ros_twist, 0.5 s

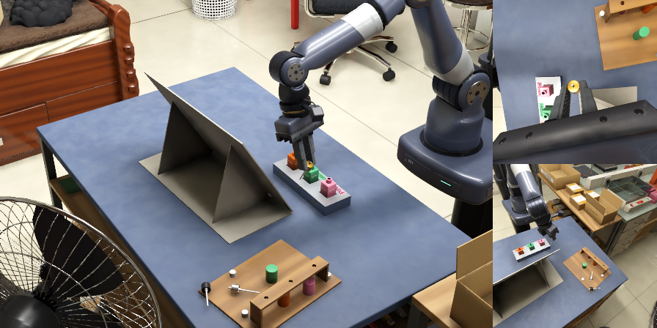R 553 -29 180, -4 27 -96, 99 16 1, 19. Base. Camera 1508 997 1150, -50 -65 -57, -79 61 -1

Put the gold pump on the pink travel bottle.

twist: {linear: {x: -0.172, y: -0.068, z: -0.038}, angular: {x: 0.67, y: 0.13, z: 0.01}}
gripper: {position: 0.000}
cmd_vel: {linear: {x: 0.000, y: 0.000}, angular: {z: 0.000}}
